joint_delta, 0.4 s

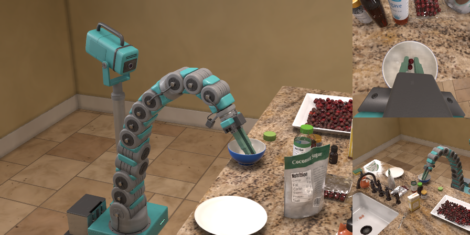R joints 6 5 2 10 -6 30 1, 605 -114 957, 57 -12 -81, -21 -98 0, 15. Torso joints 193. Camera 1017 -1614 1755, -38 84 -40, 92 40 -3

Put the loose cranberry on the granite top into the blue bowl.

R501499502505500493500515
